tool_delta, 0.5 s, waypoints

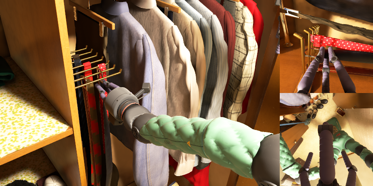R 373 280 636, 0 100 0, 79 0 61, 102. L -108 468 746, -56 0 83, 52 78 36, 12. Camera 1821, 1 55 83, 100 -2 0

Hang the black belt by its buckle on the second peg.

R500500500500500500500 L490498499504495500488
